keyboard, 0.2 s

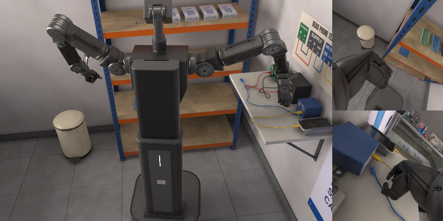R 607 983 1313, 10 99 9, -4 9 -99, 2, tips 15 28 92, 15 50 91, 6 36 62, -8 34 55, -18 33 50. L -424 912 1539, 80 57 17, 55 -60 -58, 0, tips 18 -37 68, 15 -40 105, 5 -37 63, -8 -33 56, -19 -32 50. Base. Camera 1026, -2 60 80, 100 4 0

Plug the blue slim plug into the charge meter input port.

R> a32 f1 w13 k2 e3 l3 z7 thumb 0 1 -1
